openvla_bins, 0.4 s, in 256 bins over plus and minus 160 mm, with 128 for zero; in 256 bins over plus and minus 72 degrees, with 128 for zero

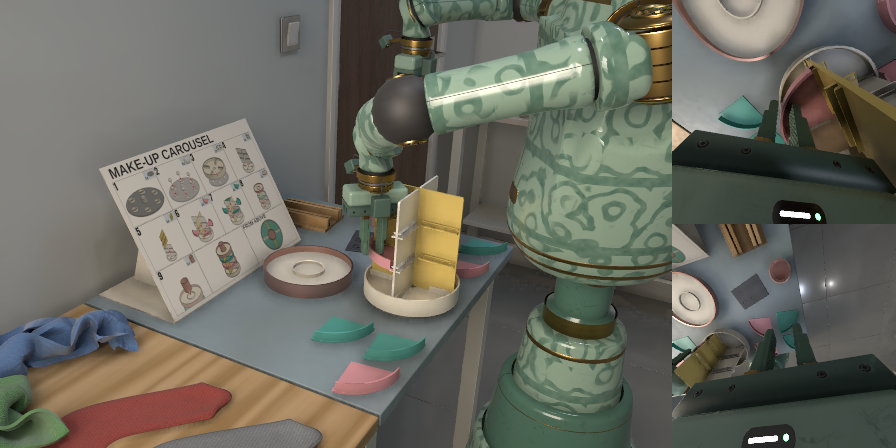R 166 -259 1525, -4 91 41, 51 -34 79, 24. L 68 43 1276, -3 92 40, 97 -8 24, 18. Base. Camera 1440, 3 -92 -40

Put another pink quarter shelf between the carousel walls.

128 128 128 128 128 128 57 102 104 110 128 128 128 41 128 128 128
